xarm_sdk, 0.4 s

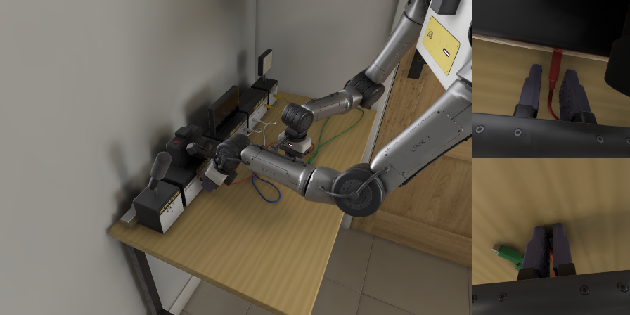R 391 -47 793, 0 0 -100, 86 -51 0, 8. L 630 130 824, 47 -14 -87, -29 -96 0, 24. Base. Camera 413 824 1493, 15 -77 -62, -98 -17 -2
right.set_servo_cartesian([390.7, -46.7, 792.9, -180.0, -0.1, 59.2])
right.set_gripper_position(76)
left.set_servo_cartesian([629.9, 129.8, 823.8, -179.9, -29.7, -16.9])
left.set_gripper_position(218)
base.move(0.0, 0.0, 0.0)

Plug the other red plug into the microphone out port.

right.set_servo_cartesian([392.1, -46.0, 814.5, -179.8, -0.3, 58.7])
right.set_gripper_position(0)
left.set_servo_cartesian([623.1, 130.7, 844.9, -180.2, -29.9, -16.8])
